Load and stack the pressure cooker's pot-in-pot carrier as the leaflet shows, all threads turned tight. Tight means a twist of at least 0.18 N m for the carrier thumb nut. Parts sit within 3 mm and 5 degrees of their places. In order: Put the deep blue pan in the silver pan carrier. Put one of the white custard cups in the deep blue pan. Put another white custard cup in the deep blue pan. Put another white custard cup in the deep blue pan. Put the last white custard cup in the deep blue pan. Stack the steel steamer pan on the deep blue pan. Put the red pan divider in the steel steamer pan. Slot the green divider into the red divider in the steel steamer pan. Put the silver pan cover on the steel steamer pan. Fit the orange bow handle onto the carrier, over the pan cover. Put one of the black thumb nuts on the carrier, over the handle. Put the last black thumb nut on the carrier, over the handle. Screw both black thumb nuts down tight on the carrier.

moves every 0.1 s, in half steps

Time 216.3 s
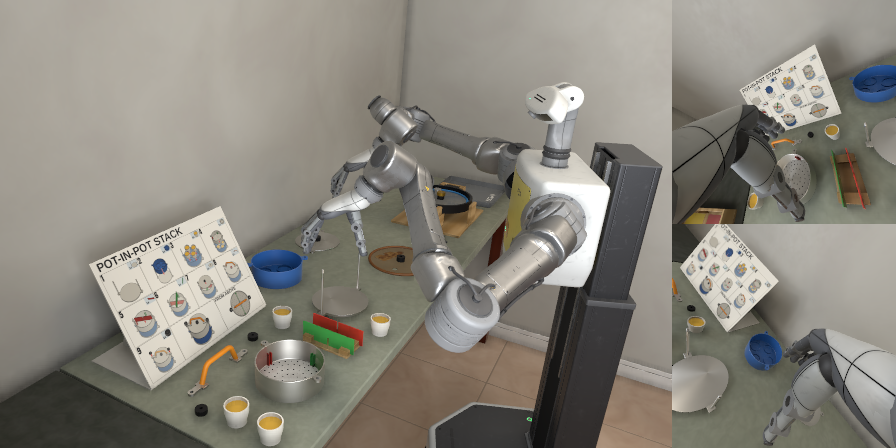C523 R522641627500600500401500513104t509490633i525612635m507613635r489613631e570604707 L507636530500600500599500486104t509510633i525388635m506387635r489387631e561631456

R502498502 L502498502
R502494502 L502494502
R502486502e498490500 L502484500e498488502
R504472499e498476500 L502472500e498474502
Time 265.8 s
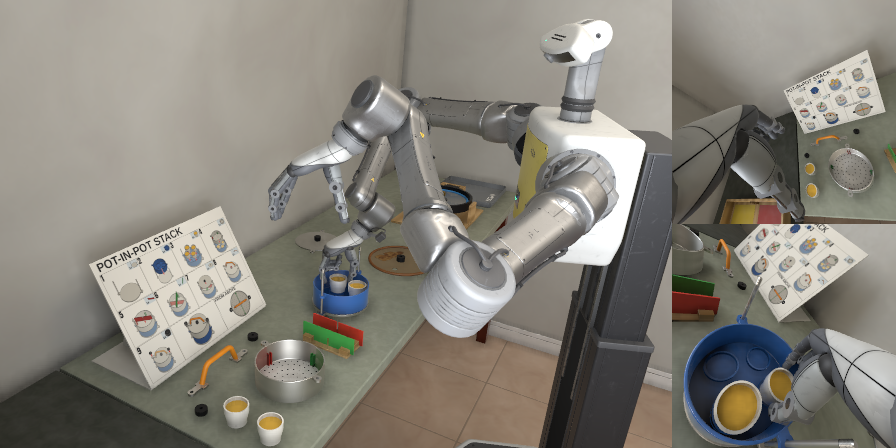C523 R510695604500600499400500490036t513514634i517587636m507547580r489543571e560584665 L494598485500600500599500486104t509510633i524388635m506392635r489389632e548593411

Li493500500m500558462r500566467
Li495500500m501545450r500555446
Li497500500m502520462r502526452
Lr501503474
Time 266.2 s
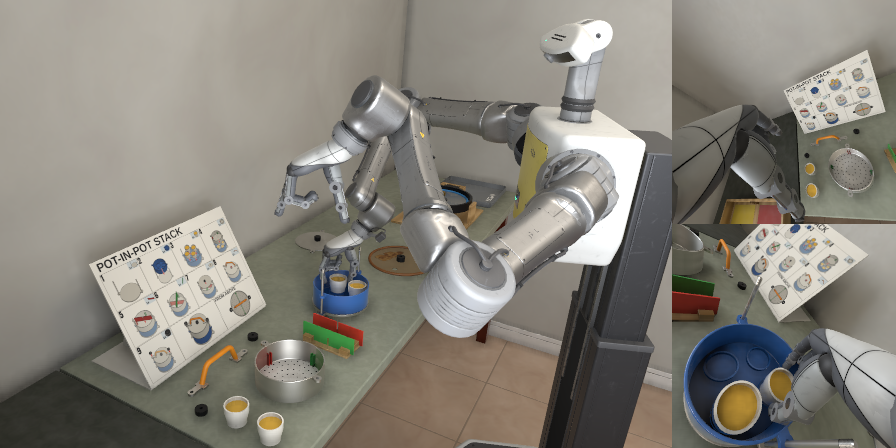C523 R510695604500600499400499490036t513514634i517587636m507547580r489543571e560584665 L494598485500600500599500486074t509510633i517388634m506452586r489457582e548593411

Lm500501495r501500491
Lr500500495
R502488500 L496514499t501495501i500503501m500500499e507500493
R502468500 L483542494t502491501i500507501e518498485
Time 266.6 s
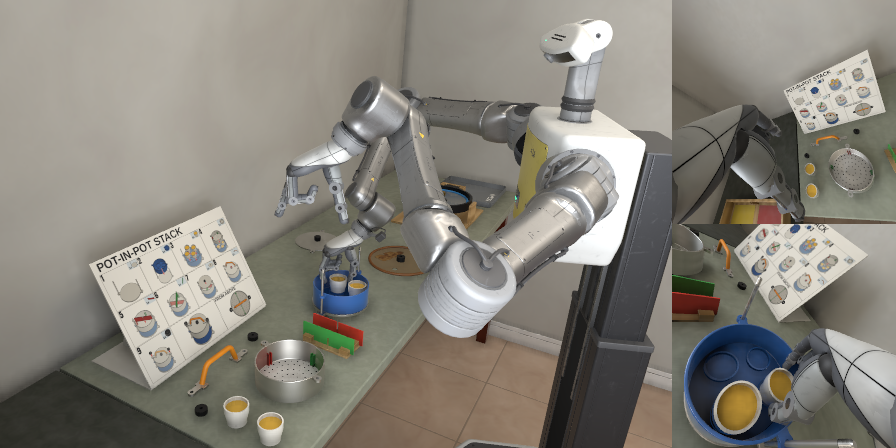C523 R510694604500600499400500490036t513514634i517587636m507547580r489543571e560584665 L493599485500600500599500486071t509509633i516390635m506453581r489457571e549593410

R500440500 L472568488t502489500i500509500e522520485
R502416500 L464588485t502490500i500510500e519544491
R503402504 L460600485t502491500i500509500e516562500
R501396510500504498500m500500501r500500501 L458602485t501495500i500505500e512574511
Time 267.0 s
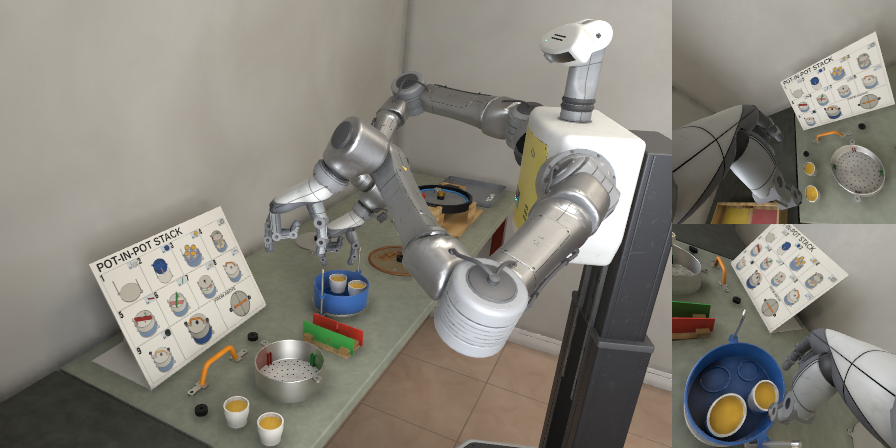C523 R510678604499600499400499490036t513515634i517587636m507547580r489543571e562571668 L485617482501600500599499486051t511495634i516403636m506453580r489457571e554600408

R503396524500508498500 L458602485t501495500i500504500e512576515
R506404542500510498500 L456602486i500503500
R506416562502516500500 L458602485t500496500i500504500
R507434582502522500500 L458602485t501487500i501513500m500500497r500499498
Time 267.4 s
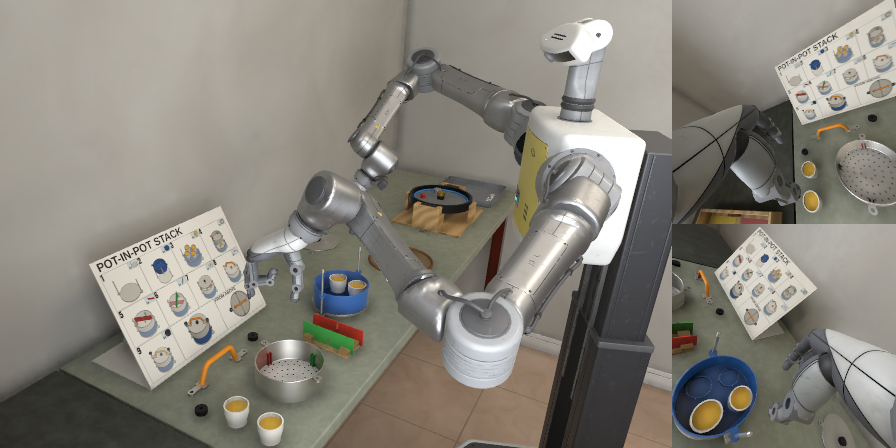C523 R510658612499600500400499499036t513515634i517587636m507547580r489543572e573555673 L475639478501600500599499486044t512490634i517408636m506453580r489457571e556614410

R505456596500526498500 L458602485t500499500i500501500m501500500r500500501
R506476602500528498500 L456602486m500500501r500500501
R506490604500528500500e552492525 L458602485t499506500
R506498606500528500500 L460604487
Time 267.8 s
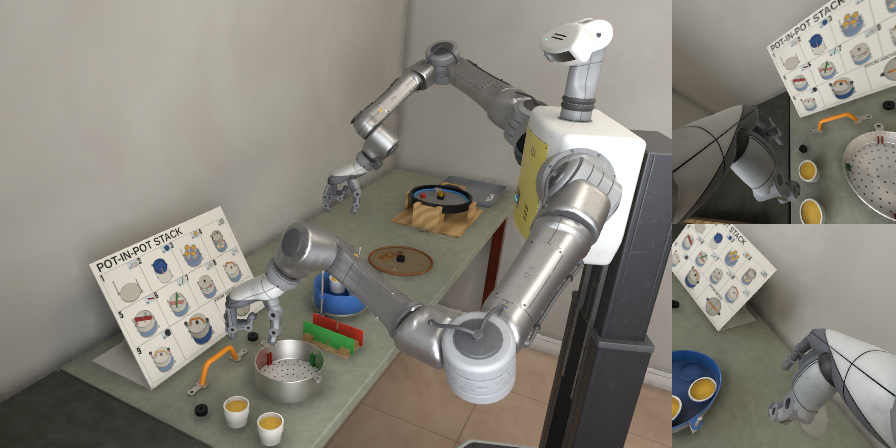C523 R511652633500600499402500519036t513515634i517587636m507547580r489543572e587551680 L466661475501600500599499486042t512489634i517409636m507453580r489457572e558624414

R506502606502528500500 L464606487
R508504606502530498500 L470606490
R508504606502530500500 L477594491
R508502606502528500500e528502510 L487578494
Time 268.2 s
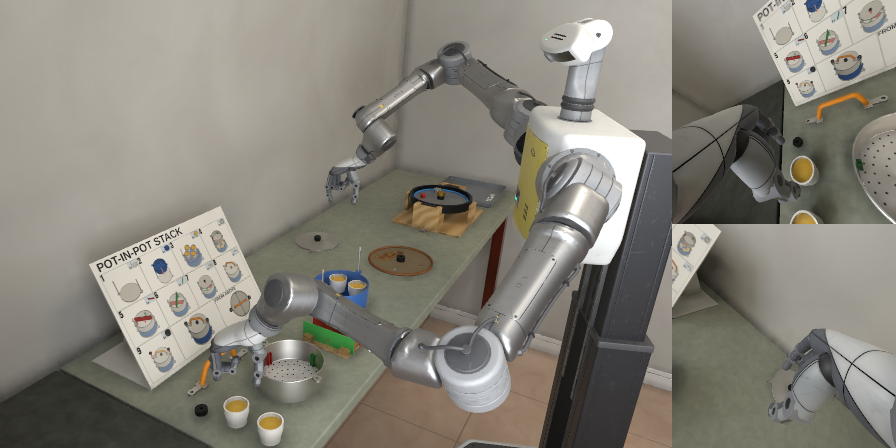C523 R512653657500600500408500540036t513515634i517587636m507547580r489543572e597552685 L459683473501600500599499486043t512490634i517409636m506453581r489457572e558634421

R507502594502526500500 L496548497
R506500576502522500500 L500520500
R505500552502514500500
R503498524500506500500
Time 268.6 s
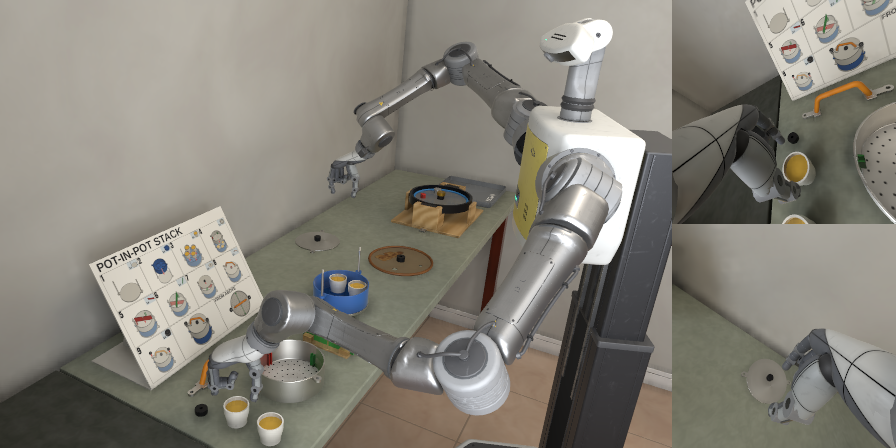C523 R514653674501600500415501553036t513515634i517587636m507547580r489543572e602552686 L458690473500600500599500486043t512490634i517409636m506453581r489457572e559637423

R503498504
hold
hold
hold
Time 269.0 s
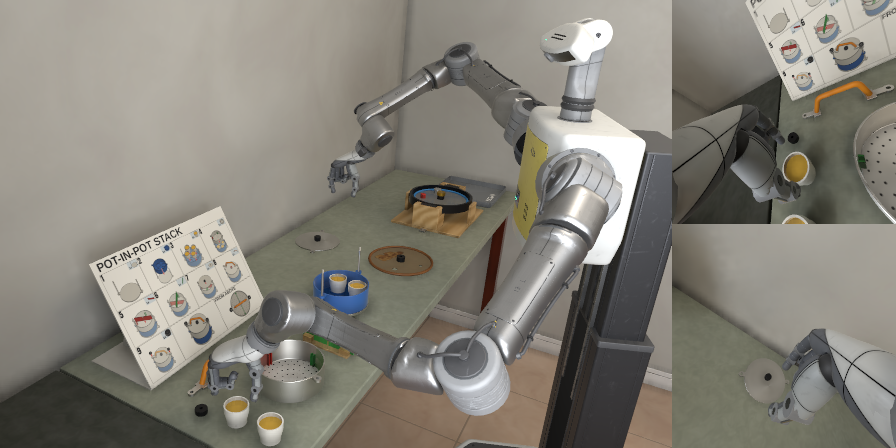C523 R514653674501600500416501554036t513515634i517587636m507547580r489543572e602552686 L458690473500600500599500486043t512490634i517409636m506453581r489457572e559637423

hold
R501498496 L504498497
hold
hold
hold
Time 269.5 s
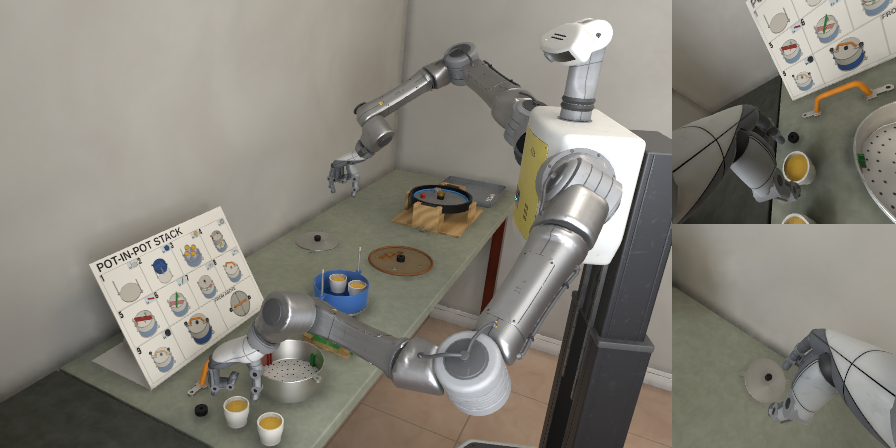C523 R513653674501600500416501554036t513515634i517587636m507547580r489543572e602552686 L458690472500600500599500486043t512490634i517409636m506453581r489457572e559637422

L502510500
L500522500
L500528500
L502528500e499508510
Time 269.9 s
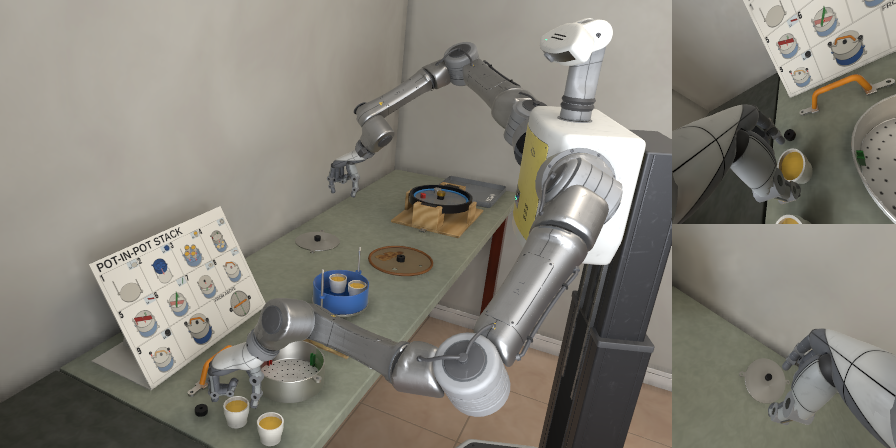C523 R513653674501600500416501554036t513515634i517587636m507547580r489543572e602552686 L458695473500600500599500486043t512490634i517409636m506453581r489457572e560639424

L502524500e499508508
L502518500e499508508
Le499506506
hold
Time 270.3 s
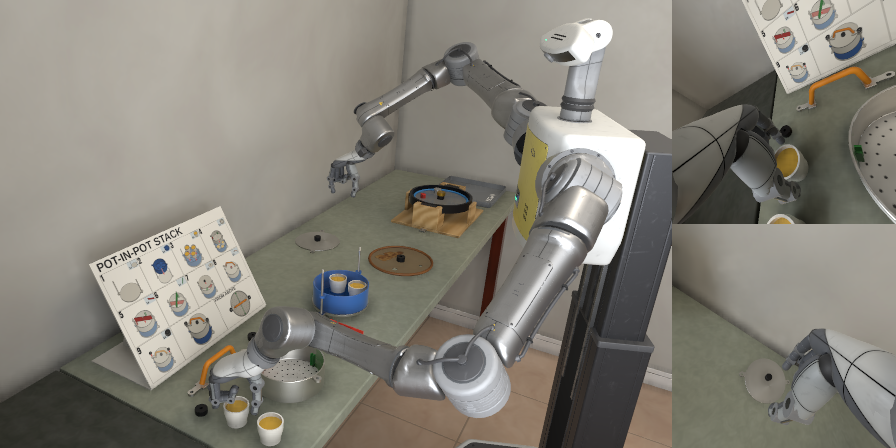C523 R513653674501600500416501554036t513515634i517587636m507547580r489543572e602552686 L458698473500600500599500486043t512490634i517409636m506453581r489457572e560640425

hold
Lt500498500i499501500
Lt501495500i500504500
Lt501492500i500508500
Lt501490500i500510500
L502500498t501492500i500511500
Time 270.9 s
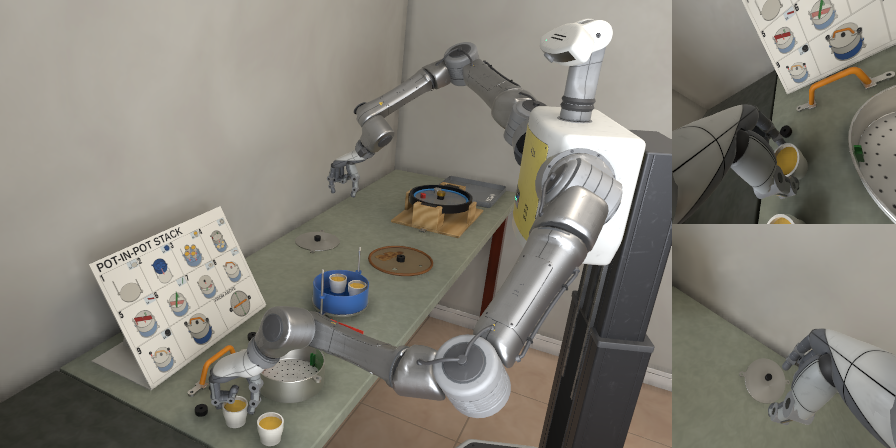C523 R513653674501600500416501554036t513515634i517587636m507547580r489543572e602552686 L458698473500600500599500486030t513481634i516417636m506453581r489457572e560640425

Lt501493500i500505500
Lt499501499i500504499m500500499
Lt500495499i501509498m500500497r500500497
Lt500490498i502515497m500500496
L502498500t500487498i501513498r500500497
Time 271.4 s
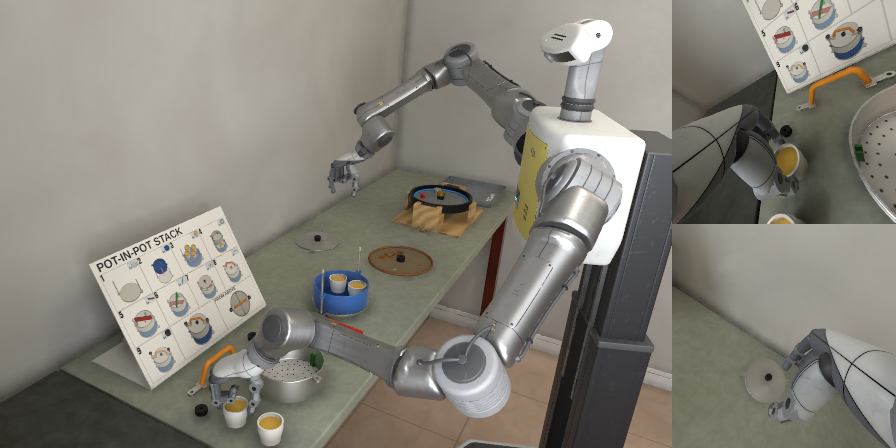C523 R513653674501600500416501554036t513515634i517587636m507547580r489543572e602552686 L458698473500600500599500486029t513482634i517420635m506453578r489456569e560640425

Lt501485498i501514498m500500497r500500497
Lt501485498m500500497r500500497
Lt501485498m500500497r500500497
Lt501485498i502515497m500500497r500499497
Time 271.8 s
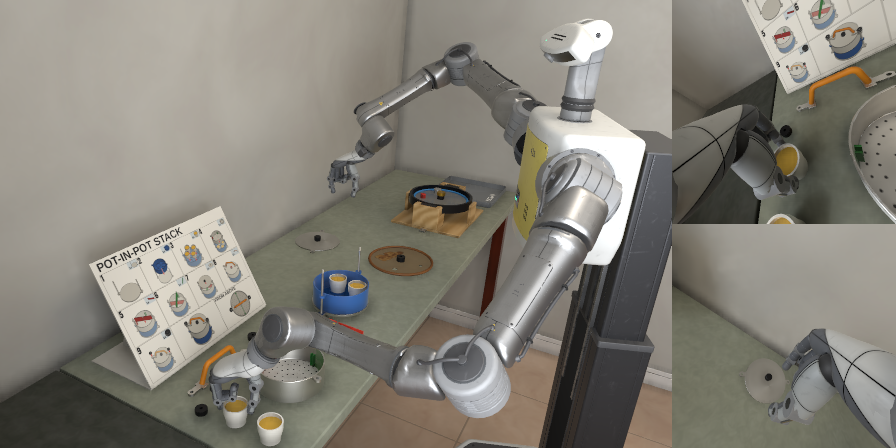C523 R513653674501600500416501554036t513515634i517587636m507547580r489543572e602552686 L458698473500600500599500486029t513481634i516420636m507453574r489456566e560640425

Lt501486498m500500497r500499497
L502496500t501486498m500500497r500499497
L502480500t501486498m500500497r500499497
L502460500t501485498m500499497
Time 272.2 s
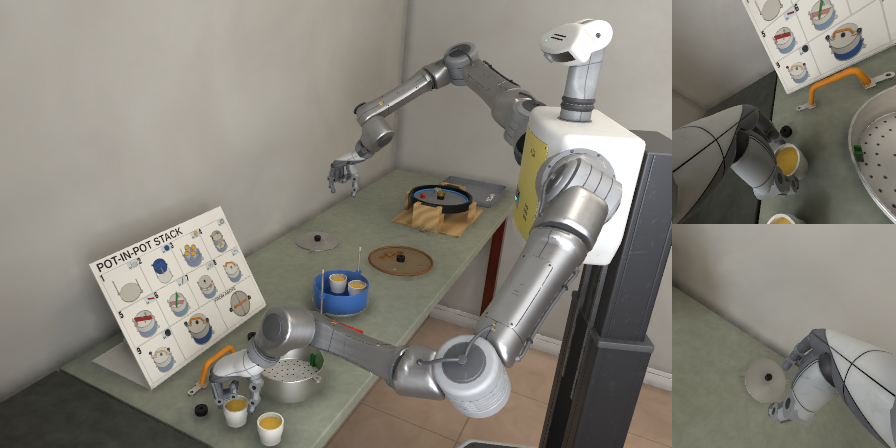C523 R513653674501600500416501554036t513515634i517587636m507547580r489543572e602552686 L458697473500600500599500486029t513482634i517421635m507453570r489455562e560639424

L505436509500502502500t501485497r500499499
L511418523500506500500t501485497r500499499
L518416546500514500500t501485497
L525426567500520500500t501486498e474470499
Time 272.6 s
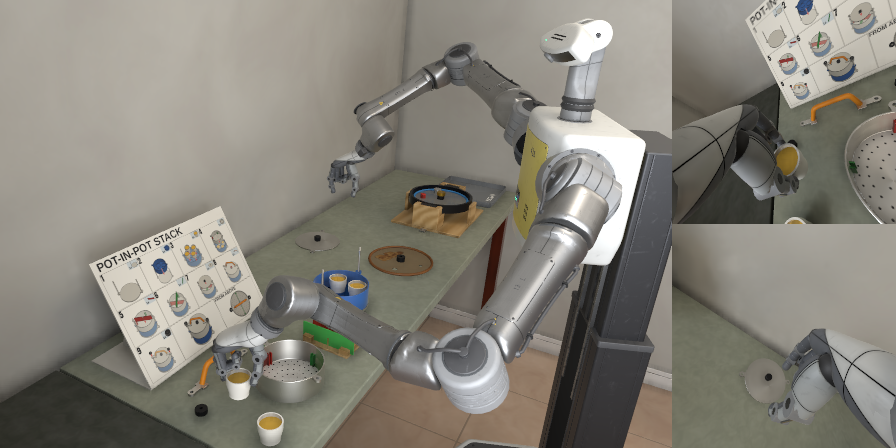C523 R514653674501600500416501554036t513515634i517587636m507547580r489543572e602552686 L460682478499600500598501481029t513481634i517421635m507452568r489454560e558634421

L531440583500524498500t501486498
L534452590500528498500t501486498
L537464596500530500500t501485498
L540472600502530500500t501485498
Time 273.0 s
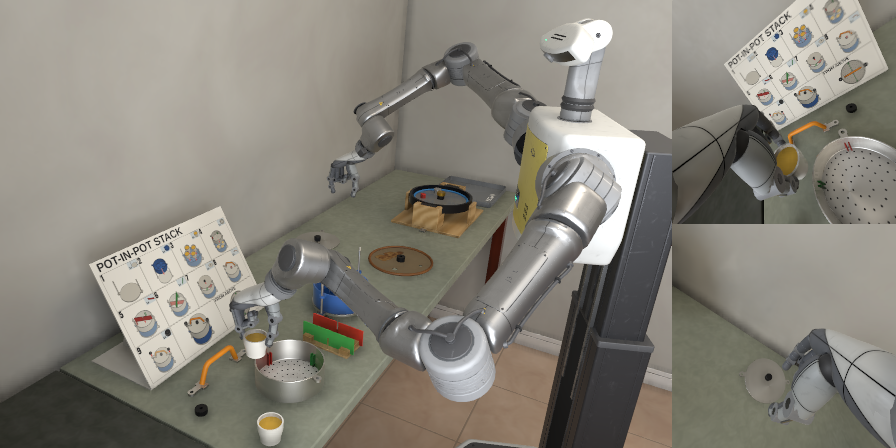C523 R513653674501600500416501554036t513515634i517587636m507547580r489543572e602552686 L467671497499600499593500462029t513482634i517421635m507452568r489454560e552631424

L540476600502528498500t501485498i501514497
L538476600500528498500t501485498
L537476598500530500500t501485498
L539476598502530500500t501485498
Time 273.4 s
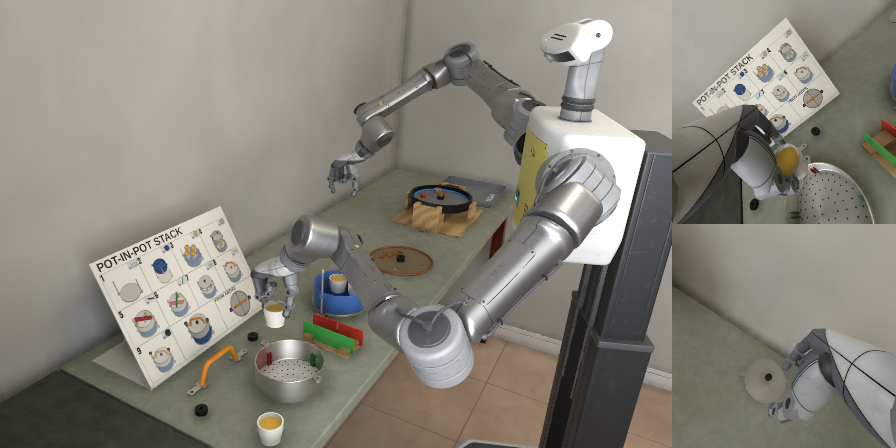C523 R513653674501600500416501554036t513515634i517587636m507547580r489543572e602552686 L475666519500600499582500443029t513482634i517421635m507452568r489454560e546631433

L539476598502528500500
R504496497 L537476598502528500500
L537476596500530500500e459486558
L537476596500530498500e460482560
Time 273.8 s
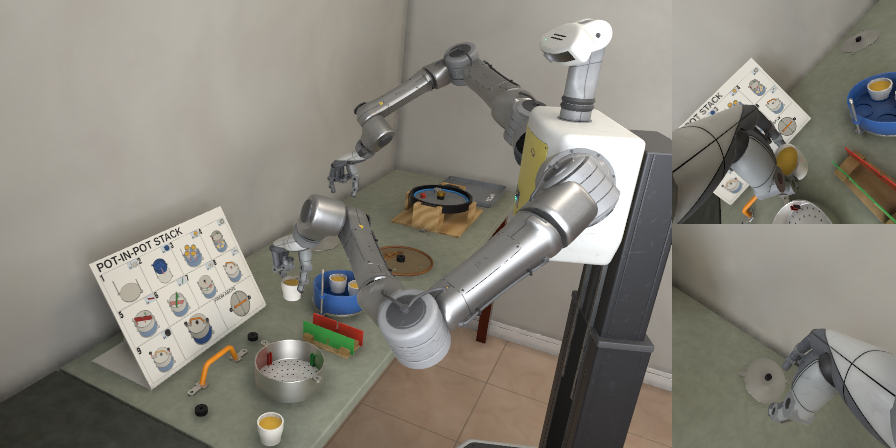C523 R514653674501600500416501554036t513515634i517587636m507547580r489543572e602552686 L483662541499600499568500427029t513482634i517421635m507452568r489454560e538630444

L537476598502528498500
R502498498 L539476598502528500500
L539476596502530500500
L539480596502530500500
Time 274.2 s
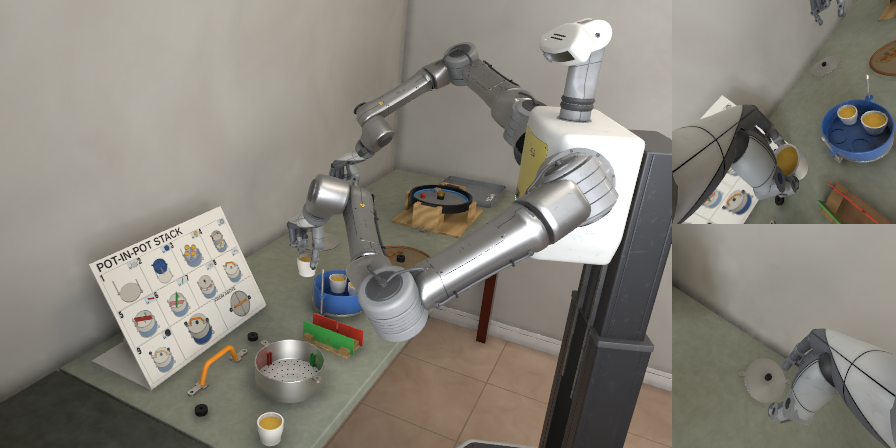C523 R514653674501600500416501554036t513515634i517587636m507547580r489543572e602552686 L490658560500600499553499415029t513482634i517421635m507452568r489454560e531627459

L537492598502528500500
L537506596500528500500
L536530586500526500500
L530556573502522500500
